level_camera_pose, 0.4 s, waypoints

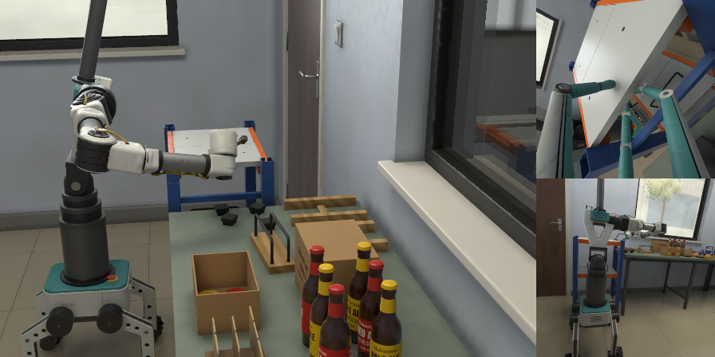R -165 749 2196, -12 53 84, 8 85 -52, 12, tips 0 -27 198, 4 4 200, -4 4 199. Base. Camera 1620, 0 34 94, 100 1 0
R459687799488553584508585448012t500500500i500500500m500500500 B500500500

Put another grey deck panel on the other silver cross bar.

R459687799488553584508585448000t500505500i492493496m508494496
